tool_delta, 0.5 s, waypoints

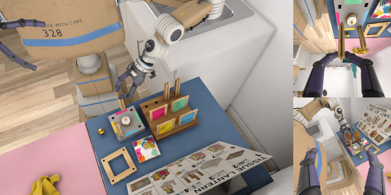R -350 443 462, 82 57 10, -4 23 -97, 126, tips 0 -74 146, 0 74 147. L -131 680 431, -61 74 -28, 42 0 -91, 10, tips 0 12 145, 0 -14 146. Base. Camera 872, -3 85 52, 100 4 0

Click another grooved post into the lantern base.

R499500499500500500500 L473495556499499499491t500467479i500548463 B500500500
